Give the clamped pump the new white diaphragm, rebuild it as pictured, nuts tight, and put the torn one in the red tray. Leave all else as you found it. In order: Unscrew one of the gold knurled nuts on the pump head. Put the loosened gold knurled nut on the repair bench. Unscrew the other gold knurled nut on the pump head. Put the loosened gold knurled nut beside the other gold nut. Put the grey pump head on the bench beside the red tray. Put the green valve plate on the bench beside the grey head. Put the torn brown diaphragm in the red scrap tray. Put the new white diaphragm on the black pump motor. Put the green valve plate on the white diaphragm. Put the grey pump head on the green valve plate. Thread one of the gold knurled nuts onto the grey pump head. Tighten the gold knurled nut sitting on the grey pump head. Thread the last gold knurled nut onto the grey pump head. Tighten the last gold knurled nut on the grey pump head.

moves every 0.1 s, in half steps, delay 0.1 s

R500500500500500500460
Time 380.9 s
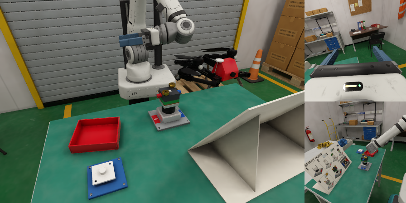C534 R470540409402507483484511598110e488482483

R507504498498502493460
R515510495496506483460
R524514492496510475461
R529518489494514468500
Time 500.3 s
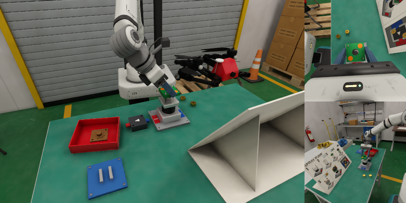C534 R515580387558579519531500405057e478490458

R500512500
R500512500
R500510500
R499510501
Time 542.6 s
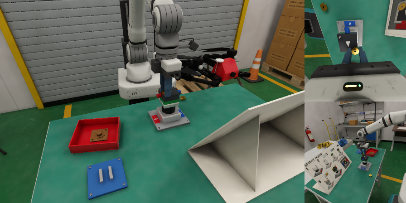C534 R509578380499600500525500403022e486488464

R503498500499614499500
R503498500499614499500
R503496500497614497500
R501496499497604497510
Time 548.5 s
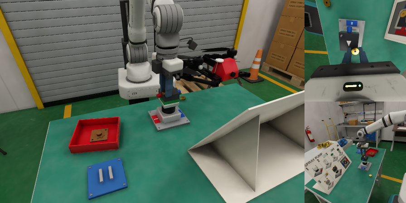C534 R509578380499600501537501407023e487488464

hold
hold
hold
hold
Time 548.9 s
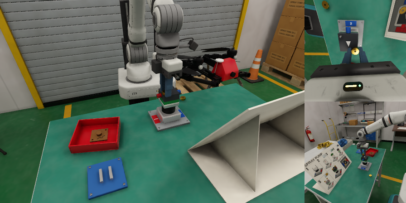C534 R509578380499600500541501409022e487488464

R500500500500500500522
hold
hold
hold
hold
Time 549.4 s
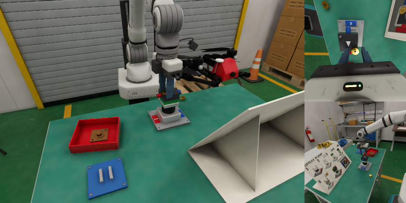C534 R509578380499600500541501409044e487488464

hold
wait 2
R500482503500496500500
R503468508500488500500
R518464530500478500500
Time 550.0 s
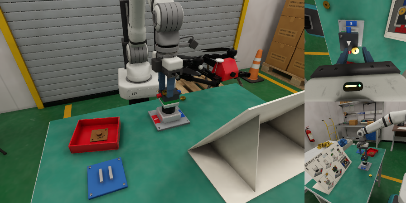C534 R510575381499600501544501410044e486487466

R535470554500470500500
R546482575500464500500
R549494586500462500500
R552500588500462500500
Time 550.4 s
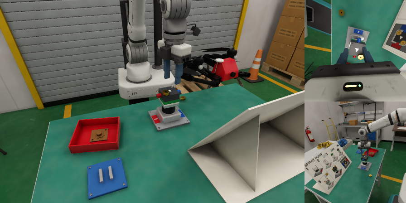C534 R517571393499600500562500422044e486484474

R552500586501464499500
R544500576501466499500
R538504565501466499500
R530518550501466499500
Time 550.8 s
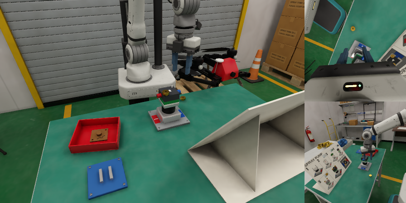C534 R528571412500600500583500444044e484481488

R524538539500464500500
R517562529501464501500
R512582519501464499500
R507592510501466499500
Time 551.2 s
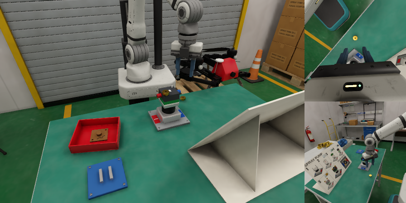C534 R531581418499600500593501464044e485481488

R503592506500470500500
R500572503500476500500
R499548501500484500500
R500524500499492499500
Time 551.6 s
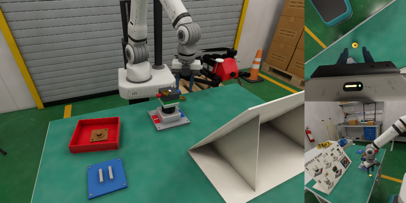C534 R532599419500600500599500485044e491484480

hold
hold
hold
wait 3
R499510501
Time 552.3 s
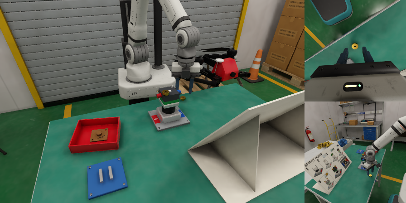C534 R532600419500600500599500486044e491484479

R499522501
R500532500
R500536500
R500530500
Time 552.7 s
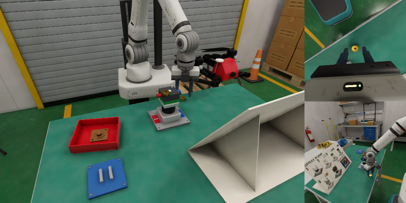C534 R532605419500600500599500486044e493484477

R499522501
R500510500
hold
hold
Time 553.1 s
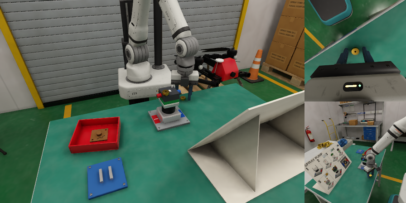C534 R532609419500600500599500486044e495486474

R500500500
R500500500501500501470
hold
hold
hold
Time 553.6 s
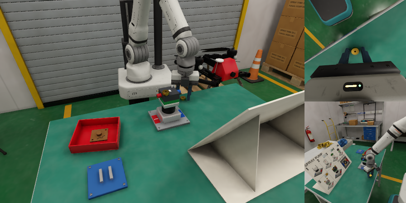C534 R532609419500600500599501486027e495486474

hold
hold
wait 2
R500482500500496500490
R500462500500490500500
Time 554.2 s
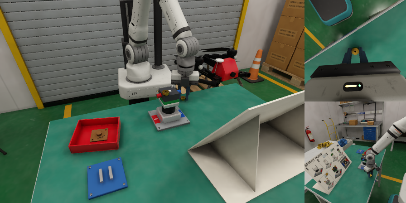C534 R532609419499600500599501486022e494485475

R500438500500478500500
R500422500500468500500
R499410499500464500500
R497406497501464501500
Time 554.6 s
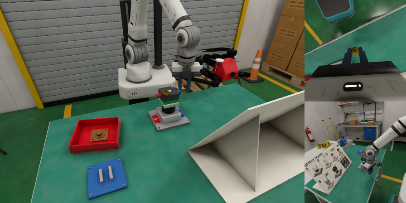C534 R532598419500600500600500501022e490483481

R495408493501462501500
R492416488500462500500
R488432481500462500500
R485448475500462500500
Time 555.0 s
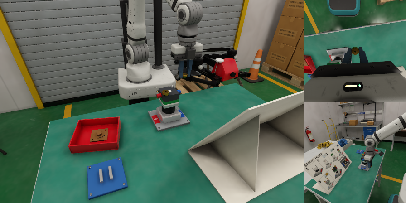C534 R531578418500600500596500528022e485481488

R482468467500464500500
R474484460500464500500
R465494446500464500500
R458500434499464501500
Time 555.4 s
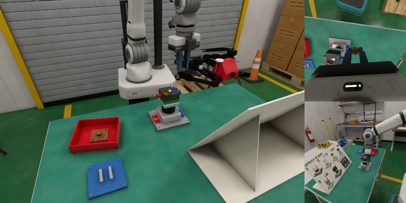C534 R527570411500600500584499554022e484481487

R455504428499464501500
R458508434499464501500
R471516454499470501500
R485522475499470501500
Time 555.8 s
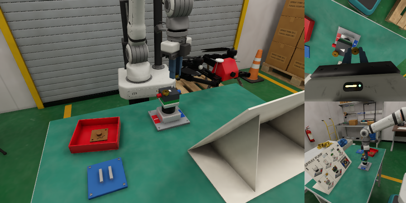C534 R517572395500600501565499576022e486484477

R494516492500444500500
R499506499500414500500
R500500500500398500500
R501498501500394500500
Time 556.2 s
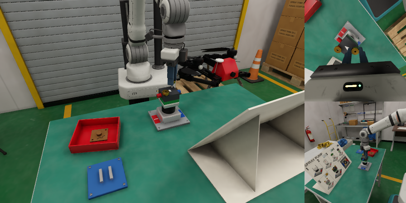C534 R516574393500600500523500597022e486484475

R500500500500394500500
R500500500500396500500
R500498500499396501500
R500498500500394500500
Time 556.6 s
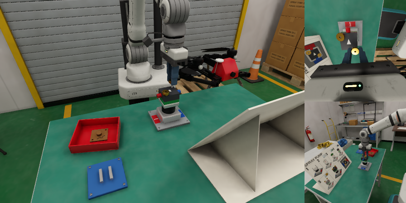C534 R516574393500600501448499586022e486484475

R500500503500394500500
R500500500500394500500
R500498500500394500500
R500498500500402500500
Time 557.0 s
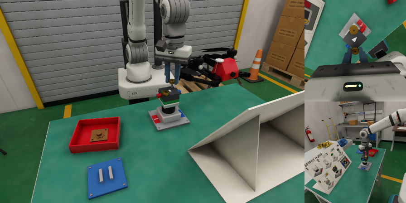C534 R516574393500600500403500524022e486484475

R500500500500438500500
hold
R500500500500496500500
hold
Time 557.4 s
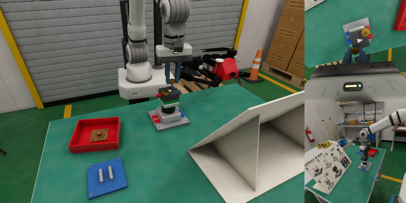C534 R516574393500600500401500487022e486484475

hold
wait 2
R500502500
R500506500
R500508500
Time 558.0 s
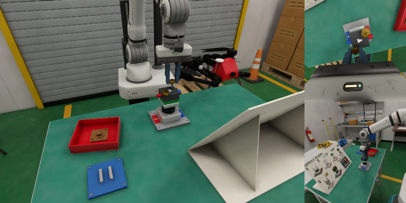C534 R516575393500600500401500487022e486484475

R500510500
R500510500
R500510500
R500508500
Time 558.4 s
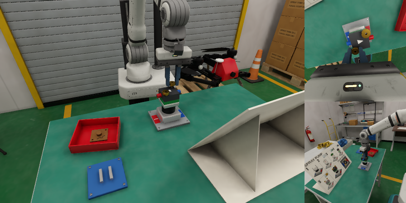C534 R516577393500600500401500487022e486484474

hold
hold
R500504500500546500500
R500504500500592500500
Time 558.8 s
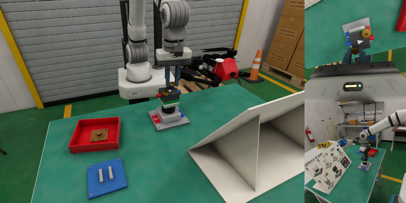C534 R516577393500600501400500499022e486484474

R500502500500612500500
R500502500500614500500
R499502501500616500500
R499502501500614500500
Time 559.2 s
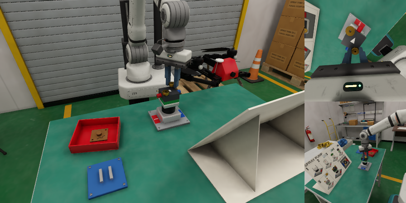C534 R516577393500600501431500573022e486484474

R499502501500614500500
R499502501500614500500
R501502501500614500500
R501502501500614500500
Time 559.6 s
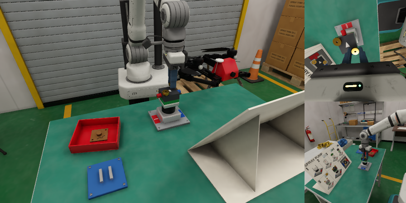C534 R516577393500600501497499600022e486484474

R501502501500614500500
R501502501500614500500
R501502501500616500500
R501502501500614500500
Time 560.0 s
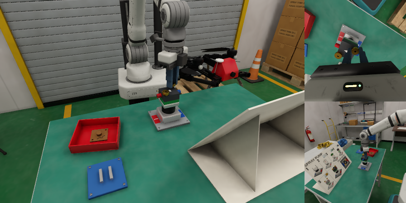C534 R516577393500600501579500561022e486484474

R501502501500614500500
R501502501500614500500
R501502501500614500500
R503502500500614500500
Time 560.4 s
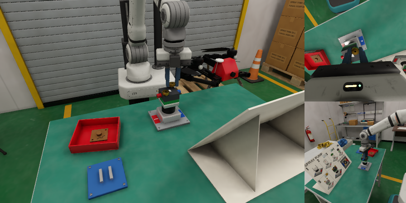C534 R516577393500600501600500493022e486484474

R503502500500614500500
R503502500500614500500
R501502499500614500500
R501500499500614500500
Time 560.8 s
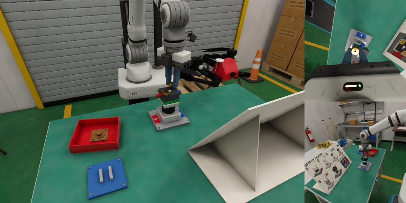C534 R516578393500600501553501415022e486484474

R501500499500614500500
R501500499499614501500
R501500499499614501500
R500500500499614499500
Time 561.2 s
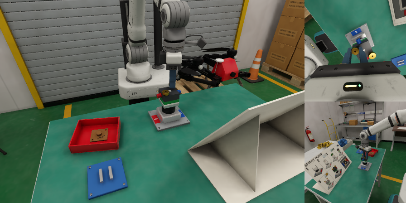C534 R516578393500600501483501402022e486484474

R500500500499614499500
R500500500500606500510
R500500500500560500509
R500500500500504500500
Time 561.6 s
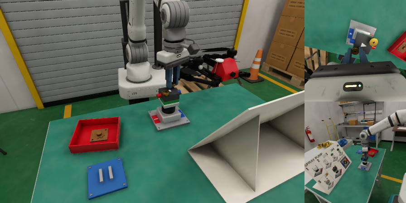C534 R516578393500600501419500442022e486484474

R500500500500448500500
R500500500500410500500
R500500500500392500500
R500500500500388500500
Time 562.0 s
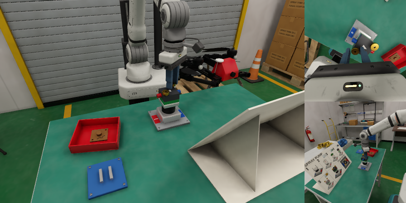C534 R516578393500600501451501413031e486484474

R500500500500388500500
R500500500500390500500
R500500500500390500500
R500498500500390500500
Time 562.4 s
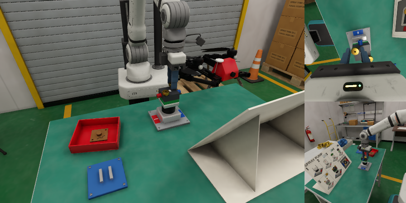C534 R516578393500600500540500408031e486484474

R500498500500390500500
R500500500500388500500
R499500501500388500500
R499500501500390500500
